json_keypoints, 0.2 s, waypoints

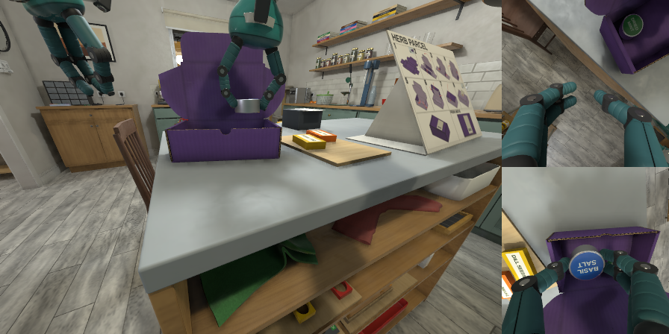R 539 -72 244, 7 11 -99, 5 99 11, 42, tips 0 -29 145, 12 29 146, -12 31 146. L 557 188 269, 20 -11 -97, -60 -80 -3, 25, tips 0 22 145, 12 -21 146, -12 -20 146. Base. Camera 194 -16 249, 91 -16 -38, -17 -98 0
{"right": {"points": [530.1, -85.4, 363.0, 537.3, -103.1, 240.6, 540.6, -41.4, 247.6], "thumb": [0.0, -29.4, 144.7], "index": [11.5, 28.5, 146.0], "middle": [-11.5, 31.2, 146.3]}, "left": {"points": [533.3, 201.2, 386.3, 543.6, 170.1, 268.6, 570.5, 206.3, 270.1], "thumb": [0.0, 21.6, 145.2], "index": [11.5, -20.9, 146.5], "middle": [-11.5, -20.4, 146.2]}, "base": [0.0, 0.0, 0.000]}

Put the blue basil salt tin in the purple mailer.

{"right": {"points": [541.0, -31.1, 365.9, 549.3, -41.0, 244.2, 554.3, 5.9, 250.0], "thumb": [0.0, 2.2, 131.9], "index": [11.5, 3.8, 138.1], "middle": [-11.5, 3.3, 137.4]}, "left": {"points": [533.0, 201.3, 386.9, 543.5, 170.1, 269.3, 570.3, 206.0, 270.7], "thumb": [0.0, 21.7, 145.1], "index": [11.5, -21.1, 146.5], "middle": [-11.5, -21.1, 146.2]}, "base": [-0.1, -0.1, 0.000]}
